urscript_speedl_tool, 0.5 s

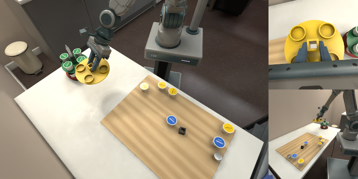R -212 499 460, -49 80 -35, -63 -4 78, 27. Base. Camera 743, -2 84 54, 100 3 0

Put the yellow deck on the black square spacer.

speedl(in_tool([0.042, 0.231, -0.009, -0.13, -0.02, 0.14]), a=5)
rq_move(215)
set_base([0.000, 0.000, 0.000])
